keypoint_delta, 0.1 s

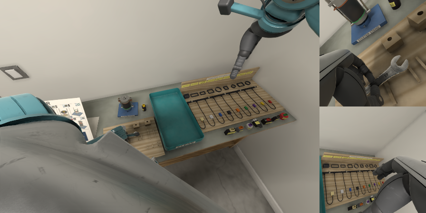R 225 205 310, 0 100 0, 55 0 84, 96, tips 15 -12 123, 21 106 124, 4 106 125. L -214 750 318, 6 99 -14, 41 -15 -90, 1, tips 18 -34 106, 19 -57 108, 6 -44 68. Base. Camera 782, 0 79 61, 100 0 0

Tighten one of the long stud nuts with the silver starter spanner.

R500500500 L499483523510500505508500494t500498499i500503499m500500500
